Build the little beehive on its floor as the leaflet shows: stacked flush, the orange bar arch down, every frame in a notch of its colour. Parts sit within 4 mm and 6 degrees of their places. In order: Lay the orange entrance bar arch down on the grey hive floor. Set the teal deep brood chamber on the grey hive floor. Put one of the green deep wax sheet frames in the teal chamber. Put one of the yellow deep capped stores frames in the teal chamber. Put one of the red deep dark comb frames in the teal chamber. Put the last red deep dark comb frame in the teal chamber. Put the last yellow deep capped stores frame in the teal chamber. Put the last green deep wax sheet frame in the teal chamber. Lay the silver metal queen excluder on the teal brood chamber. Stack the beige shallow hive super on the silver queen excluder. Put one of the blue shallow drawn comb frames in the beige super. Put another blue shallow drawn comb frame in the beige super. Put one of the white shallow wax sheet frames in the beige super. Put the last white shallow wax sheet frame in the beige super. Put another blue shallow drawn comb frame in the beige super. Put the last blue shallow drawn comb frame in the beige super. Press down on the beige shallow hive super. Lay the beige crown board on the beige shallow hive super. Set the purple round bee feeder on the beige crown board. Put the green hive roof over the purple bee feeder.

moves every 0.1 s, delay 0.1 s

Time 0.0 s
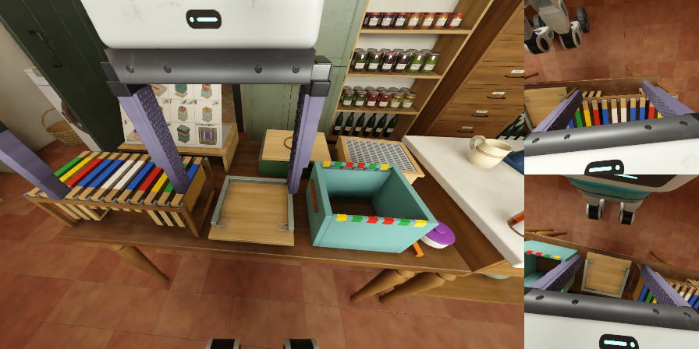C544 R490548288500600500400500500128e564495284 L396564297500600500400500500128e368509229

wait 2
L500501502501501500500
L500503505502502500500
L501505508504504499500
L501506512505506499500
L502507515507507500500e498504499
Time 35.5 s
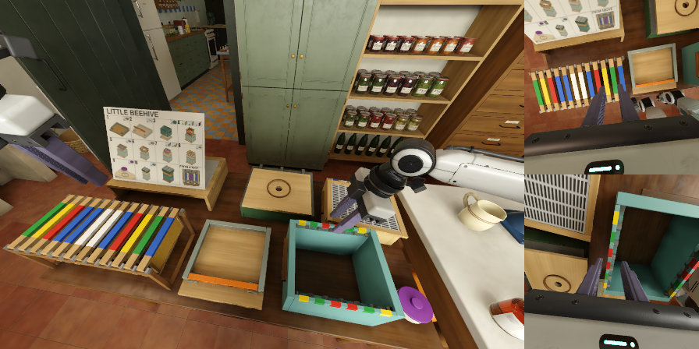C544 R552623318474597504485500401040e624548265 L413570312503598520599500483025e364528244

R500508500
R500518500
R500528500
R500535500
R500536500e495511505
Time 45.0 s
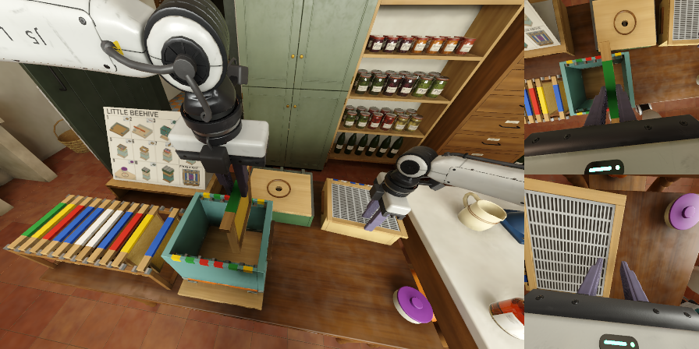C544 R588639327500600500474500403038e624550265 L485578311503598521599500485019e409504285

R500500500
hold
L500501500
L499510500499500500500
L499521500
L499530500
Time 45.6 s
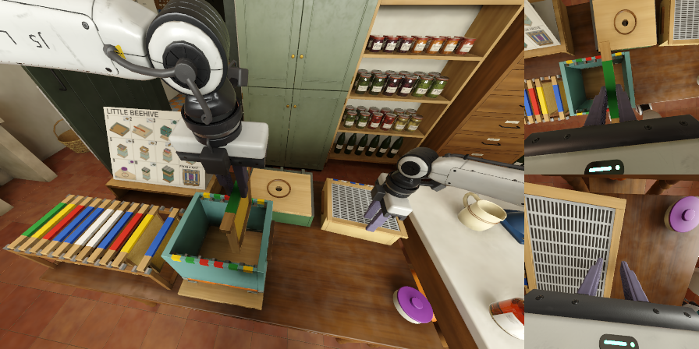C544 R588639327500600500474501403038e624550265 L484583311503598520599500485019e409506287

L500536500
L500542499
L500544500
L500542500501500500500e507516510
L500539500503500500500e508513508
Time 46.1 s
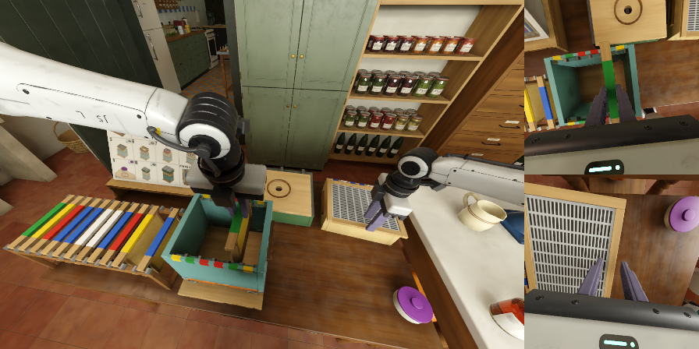C544 R588639327500600500474501403038e624550265 L484603311503598520599500485019e411516292

L500533500503500500500
L500524501502500499500
L500513500
L500506498
L500509498498500501500
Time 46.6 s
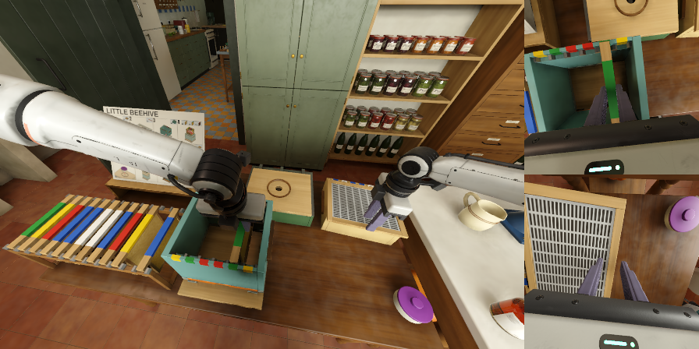C544 R588639327500600500474501403038e624550265 L484617311504597524599500485019e413521295

L500514499496500501510
L500510500497500500506
L500503500499500500500
hold
hold
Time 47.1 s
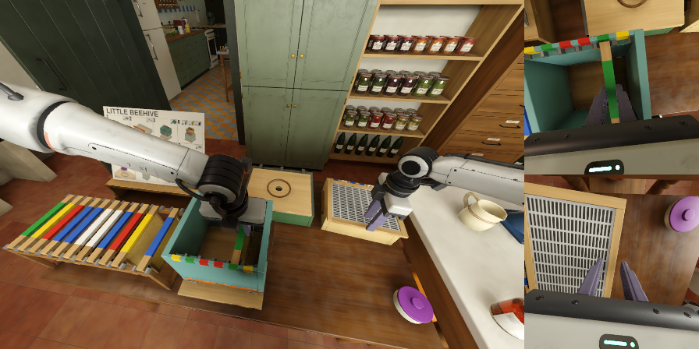C544 R588639327500600500474501404038e624550265 L484621311503598520599500485029e414524296

hold
hold
hold
L500491500
L499481500
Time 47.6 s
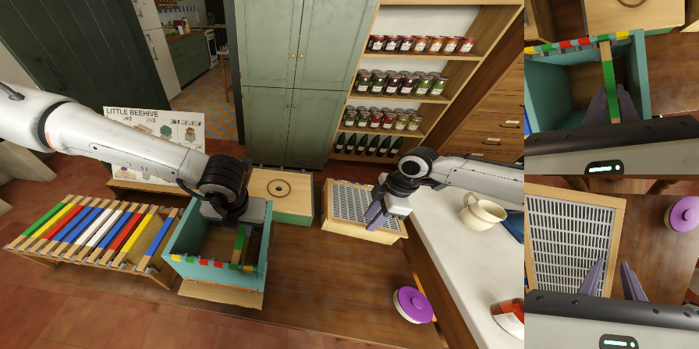C544 R588639327500600500474500403038e624550265 L484619311503598520599500485025e414523295

L495476500
L490478500
L476483501e475489486
L462490502e463494480
L451496502e454501474
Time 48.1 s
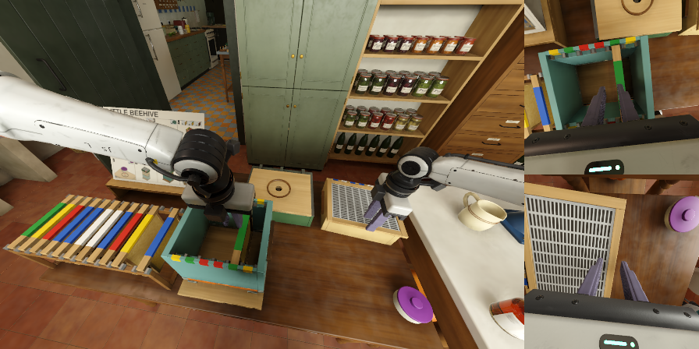C544 R588639327500600500474501403038e624550265 L471609312503598520599500485025e402518289

L446499502e451506468
L445500502e452509464
L445500502e456511461
L444500502e460513458
L444501502e464516456
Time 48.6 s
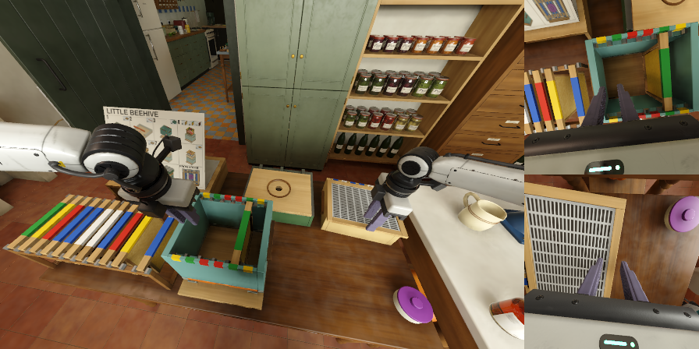C544 R588639327500600500474501403038e624550265 L444609313504598520599499485025e376523268

L445502502
L446504502e473527457
L446509502
L448515502501500501500
L458522502
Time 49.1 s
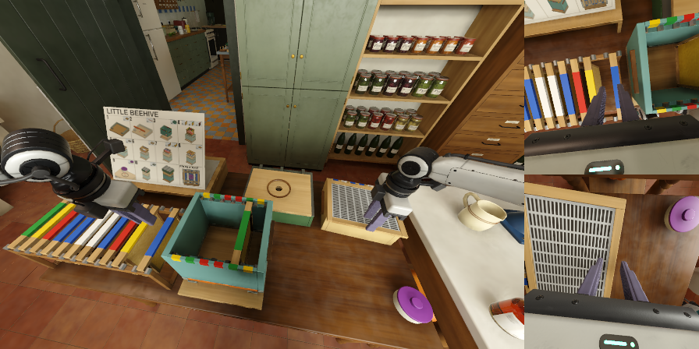C544 R588639327500600500474501403038e624550265 L414613314504598520599499485025e363537244

L469527501
L482526501
L493521501
L498511500
hold
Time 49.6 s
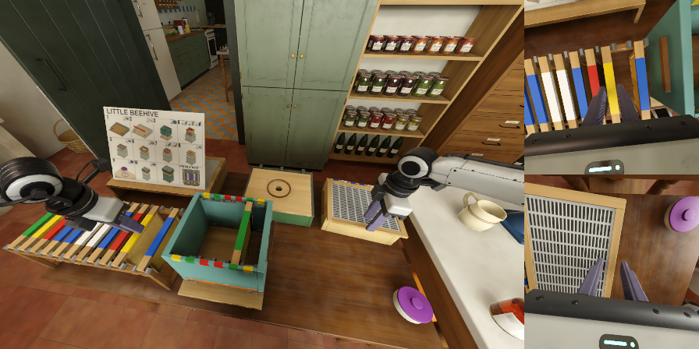C544 R588639327500600500474500404038e624550265 L405625314503598521599500485025e361540240

L500500500
hold
L501501500
L500506500
L500510500
L500512500
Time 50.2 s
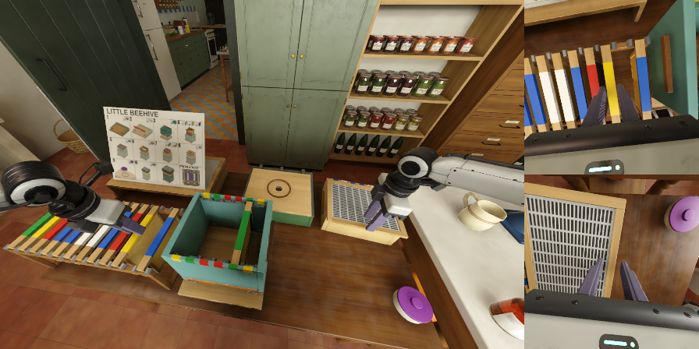C544 R588639327500600500474501403038e624550265 L405627314503598521599500485025e362541241

L500511500
L500507500
hold
hold
L500500500500500500475
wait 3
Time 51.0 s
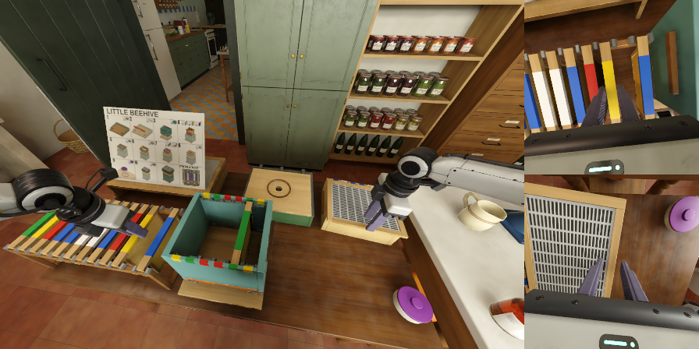C544 R588639327500600500474501403038e624550265 L405630314503598521599500485025e362541242

hold
hold
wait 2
L500490500
L500479500
L500463501
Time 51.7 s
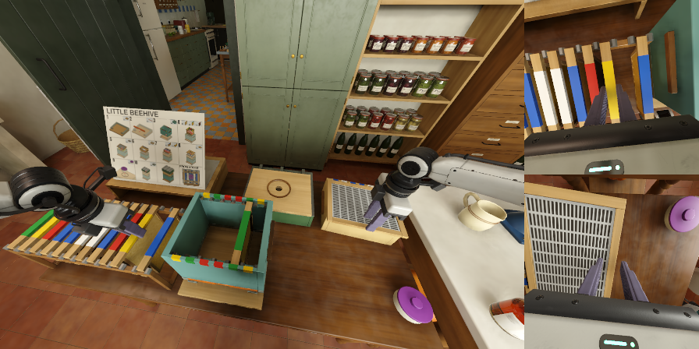C544 R588639327500600500474500403038e624550264 L405626314503598520599500485020e362541241

L500451500
L500445500
L501444500
L501444501
L502445501
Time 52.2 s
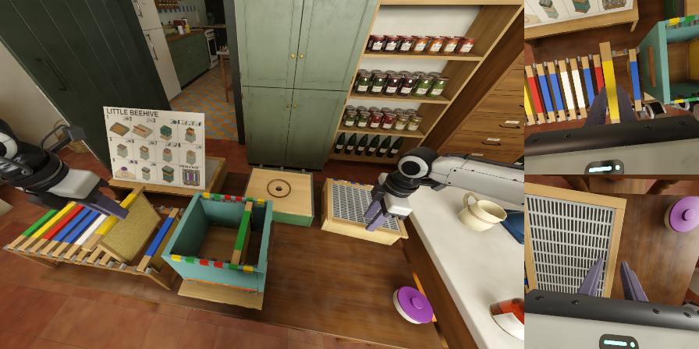C544 R588639327500600500474500404038e624550265 L405598314503598520599500485020e361538238

L508452500
L517460500
L531468499e508477519
L544475499
L551484498
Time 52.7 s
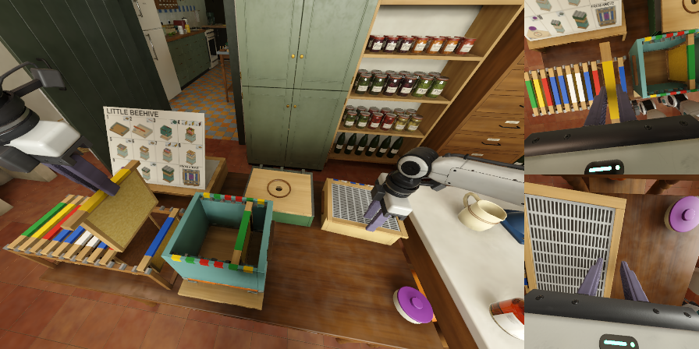C544 R588639327501600500474501403038e624550265 L418578313503598520599500485020e365528247

L554491498
L555496497e523475533
L556498498500500499500e527474533
L556499498e531475533
L555499498
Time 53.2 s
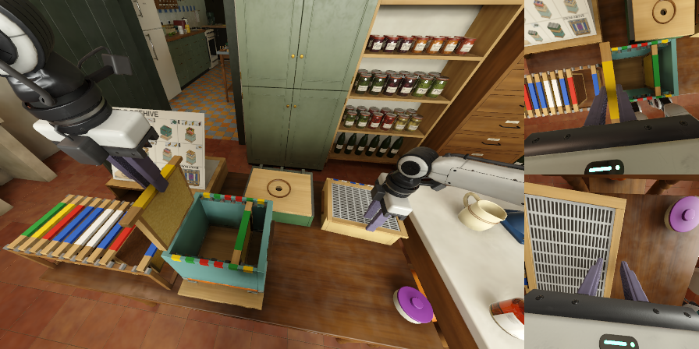C544 R588639327501600500474501403038e624550265 L448576312503598520599500485020e379514266

L555499497
L555498498
L556498498
L555499498e547484523
L551500498e546487518
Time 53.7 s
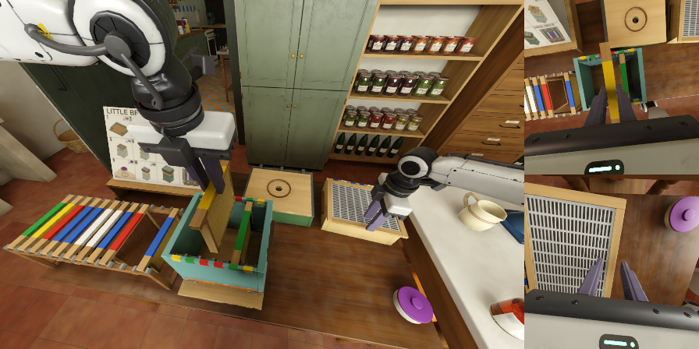C544 R588639327501600500474501403038e624550265 L479576311503598520599500485020e404504282

L544501498e541492514
L531505499e528498510
L517507500e515501506
L506505500e505501503
hold
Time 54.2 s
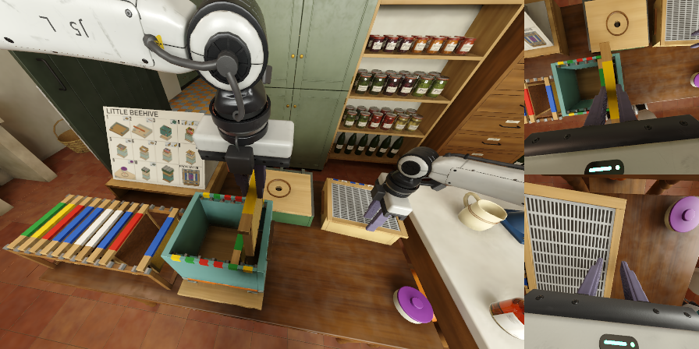C544 R588639327500600500474501403038e624550265 L494579310503598520599500485020e418503287

hold
hold
L498509500
L497520500
L497530500
L499535500
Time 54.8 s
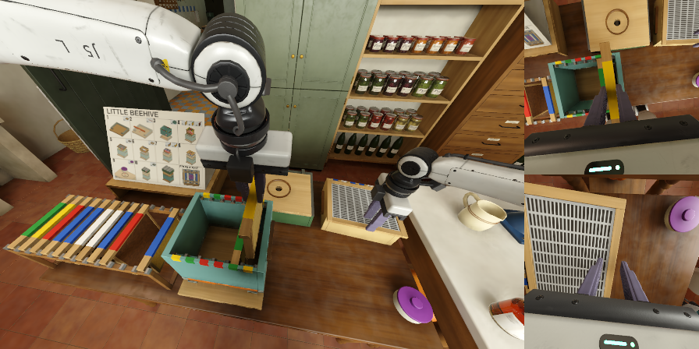C544 R588639327500600500474500403038e624550265 L493585310503598521599500485020e417506289

L500541500
L500543500
L500541500501500500500e509516509
L500537500502500500500e509514508
L500531500502500500500e508513507
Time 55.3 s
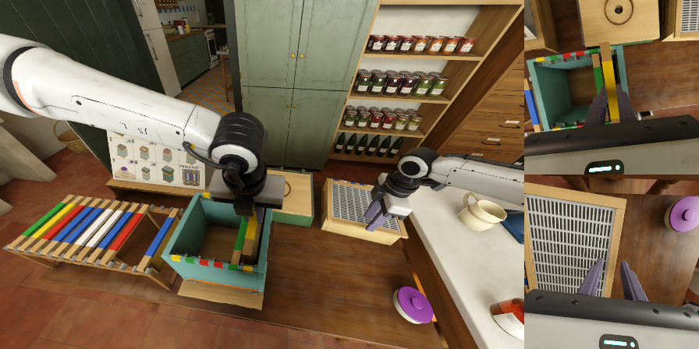C544 R588639327500600500474500403038e624550265 L493608311503597522599500485020e421515295

L500524500502500500500e506510505
L500514499
L500505497
L500502498499500500500
L501503499498500500500
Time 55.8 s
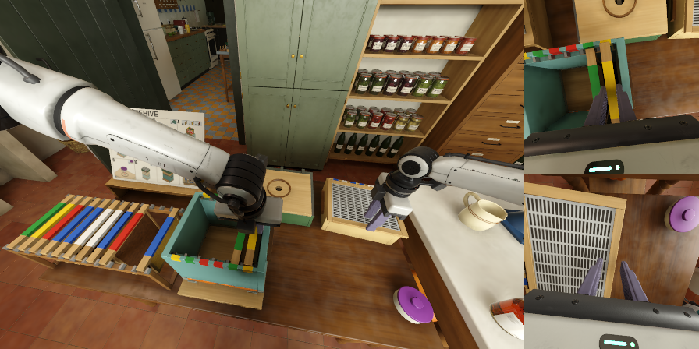C544 R588639327500600500474501403038e624550265 L493617310503597524599500485020e423519297

L501506500497500500500
L500509500497500500510
L499507500499500500504
hold
L500501500500500500500
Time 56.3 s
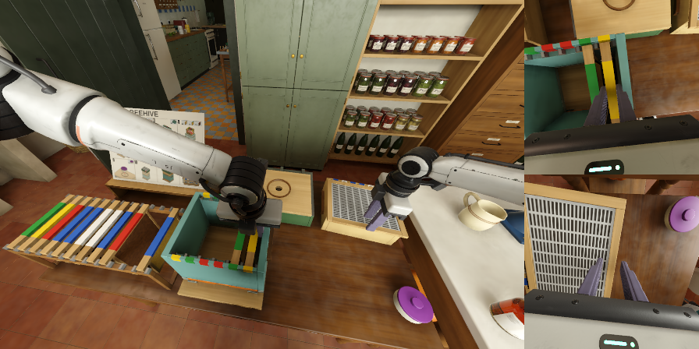C544 R588639327500600500474501403038e624550265 L493621310503598520599500485026e423521298

hold
hold
hold
hold
hold
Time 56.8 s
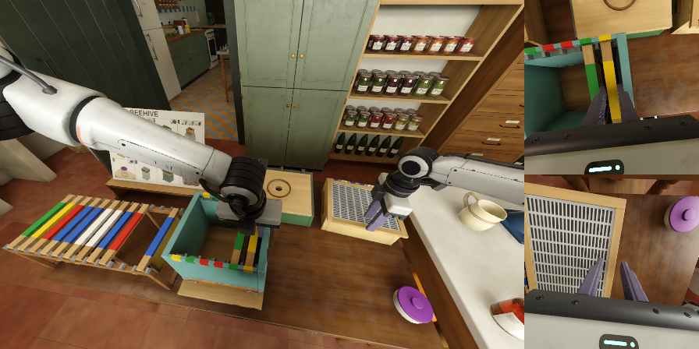C544 R588639327500600500474501403038e624550265 L493621310503598520599500485024e423522298

L500491500
L499482500
L497477500
L492477500
L480482501
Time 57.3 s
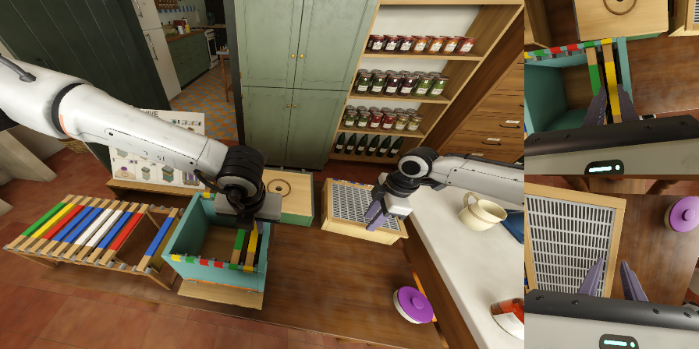C544 R588639327500600500474501403038e624550265 L492613310503598520599500485024e420517295

L467489502e467493487
L456496502e460497483
L451500502e453500478
L449501503e452504474
L448501503e454507471
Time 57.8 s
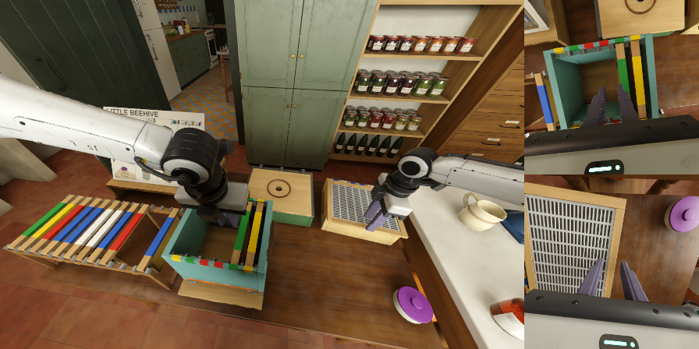C544 R588639327500600500474500403038e624550265 L471609311504598520599499485024e396516284

L448501503e456510468
L448501503e458511464
L448501503e461512461
L448501502e464521460
L448501502e468525459
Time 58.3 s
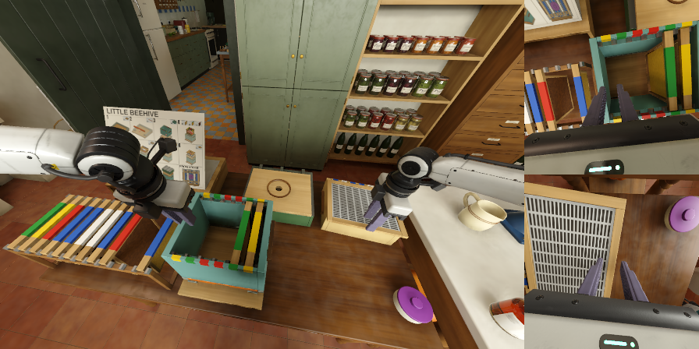C544 R588639327500600500474500403038e624550265 L442610313504598520599499485024e373524264

L447502503
L448503504
L448505503
L449509503
L452513503
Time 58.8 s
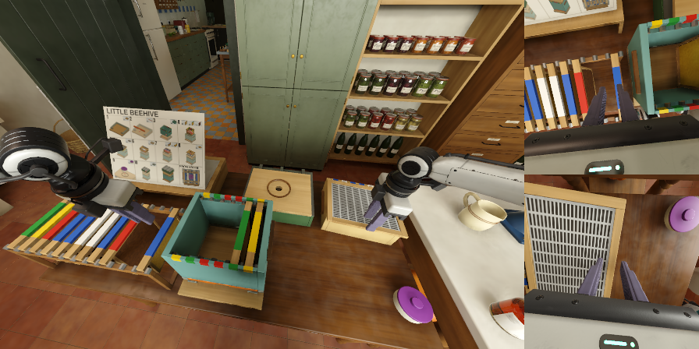C544 R588639327500600500474500403038e624550265 L413612315504598520599499485024e362537242

L460520502
L470525501
L483523501
L493518501
L498510500
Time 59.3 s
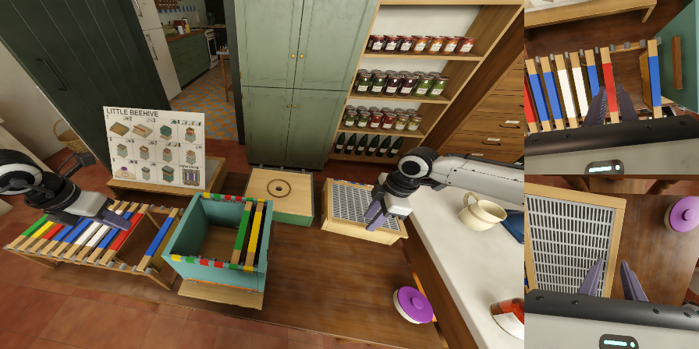C544 R588639327500600500474501404038e624550265 L397623315503598520599500485024e361541237

hold
hold
L500505500
L500511500
L500512500
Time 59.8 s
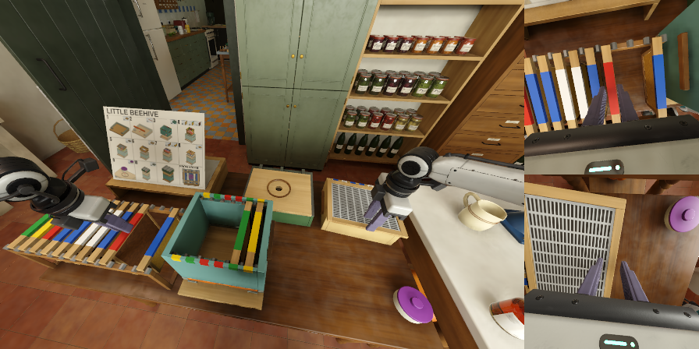C544 R588639327500600500474501403038e624550265 L396626315503598520599500485024e361541237

L500511500
hold
L500502500
hold
L500500500500501500476
hold
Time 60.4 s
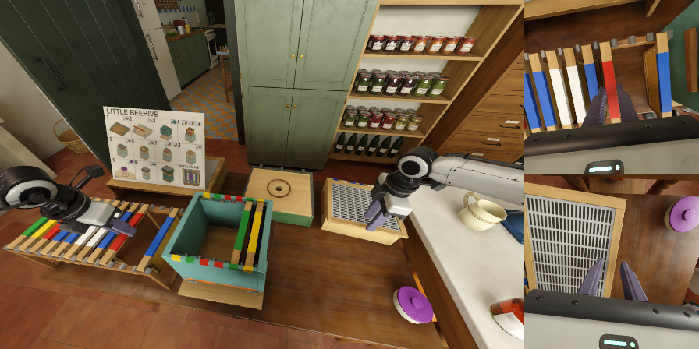C544 R588639327500600500474501403038e624550265 L396630315503598520599500485024e361542238

L500501500
hold
hold
hold
hold
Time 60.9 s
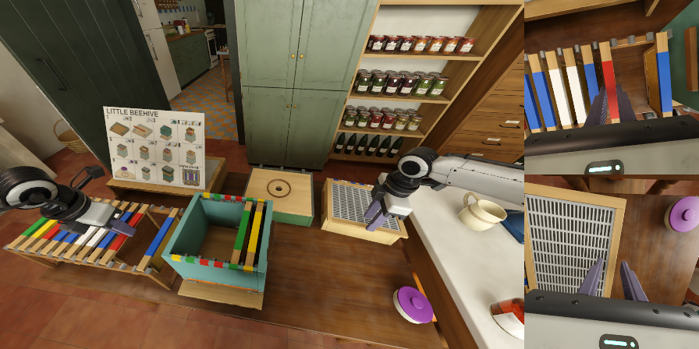C544 R588639327500600500474501403038e624550265 L396630315503598520599500484019e361542238

hold
L500491500
L500480500
L500467500
L500457500
L501451500
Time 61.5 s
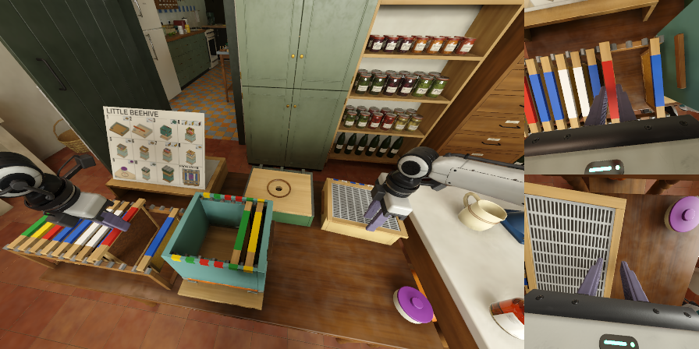C544 R588639327500600500474500403038e624550265 L396617315503598520599500484019e361541235

L500448500
L500447501
L501449501
L505454500
L511460500
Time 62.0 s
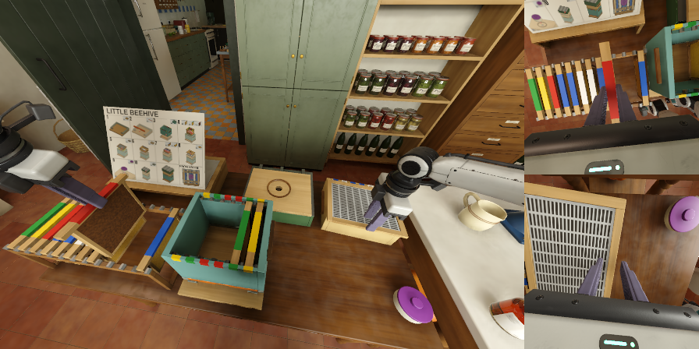C544 R588639327500600500474501404038e624550265 L397589315503598520599500484019e361538236

L522467500
L533473499
L543481499
L550488499
L552494498e513477526
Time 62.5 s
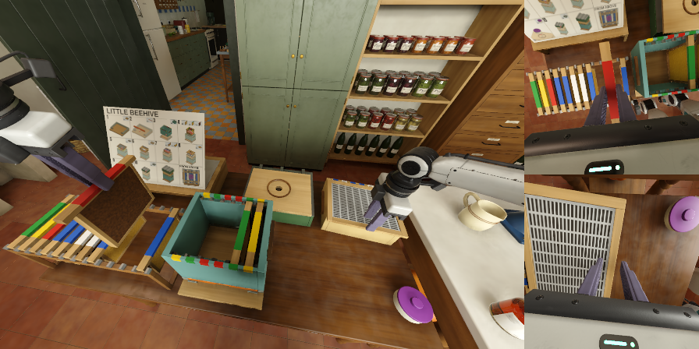C544 R588639327501600500474501403038e624550265 L416576315502598520599501485019e365528248

L552497498
L552498499501499499500
L552500499
L552500498
L553499498e531478531
